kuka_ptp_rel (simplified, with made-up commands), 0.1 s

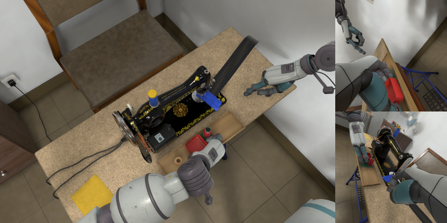R joints 78 107 -59 119 124 -41 -48, 516 -499 875, 3 4 -100, 70 71 5, 0, tips 44 96 117, 40 136 150, 8 50 81. L joints 92 22 -82 131 32 -73 6, 504 -182 794, 47 1 -88, -3 100 0, 77, tips 22 -10 153, 33 -108 154, 9 -105 154. Torso joints 330. Base. Camera 324 61 1800, 35 -21 -91, -59 -81 -3

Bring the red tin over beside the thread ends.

R: PTP_REL {A1 -0.01, A2 0.00, A3 0.03, A4 0.02, A5 -0.04, A6 0.00, A7 0.05}
L: GRIP(65.6)
L: SET_thumb({thumb_x 0.1, thumb_y 1.6, thumb_z -0.5})
L: SET_index({index_x 0.9, index_y -3.0, index_z -0.6})
L: SET_middle({middle_x 0.0, middle_y 3.0, middle_z 0.0})
